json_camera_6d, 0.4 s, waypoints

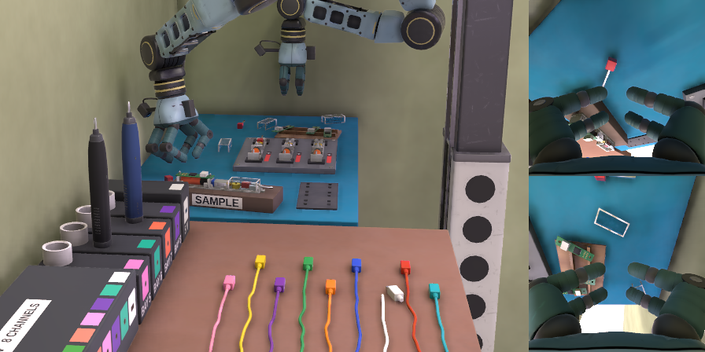R 68 -191 2120, 0 95 30, 9 -30 95, 24, tips 19 -20 109, 19 20 109, -19 19 109, -19 -20 109. L -154 -22 1698, 17 97 17, 61 -24 76, 20, tips 18 18 109, 19 -18 109, -19 -18 109, -19 18 109. Base. Camera 526, 0 -95 -30
{"right": {"position": [0.068, -0.191, 2.120], "rotation": [-0.996, -0.028, 0.090, 0.094, -0.297, 0.950], "gripper": 0.024, "thumb": [0.019, -0.020, 0.109], "index": [0.019, 0.020, 0.109], "middle": [-0.019, 0.019, 0.109], "ring": [-0.019, -0.020, 0.109]}, "left": {"position": [-0.154, -0.022, 1.698], "rotation": [-0.777, 0.020, 0.629, 0.607, -0.240, 0.758], "gripper": 0.020, "thumb": [0.018, 0.018, 0.109], "index": [0.019, -0.018, 0.109], "middle": [-0.019, -0.018, 0.109], "ring": [-0.019, 0.018, 0.109]}, "base": [0.000, 0.000, 0.000]}

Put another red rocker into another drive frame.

{"right": {"position": [0.068, -0.191, 2.120], "rotation": [-0.996, -0.027, 0.086, 0.090, -0.296, 0.951], "gripper": 0.024, "thumb": [0.019, -0.020, 0.109], "index": [0.019, 0.020, 0.109], "middle": [-0.019, 0.019, 0.109], "ring": [-0.019, -0.019, 0.109]}, "left": {"position": [-0.175, -0.012, 1.697], "rotation": [-0.539, -0.044, 0.841, 0.834, -0.167, 0.526], "gripper": 0.020, "thumb": [0.018, 0.018, 0.108], "index": [0.019, -0.018, 0.109], "middle": [-0.019, -0.017, 0.108], "ring": [-0.019, 0.017, 0.108]}, "base": [0.000, 0.000, 0.000]}
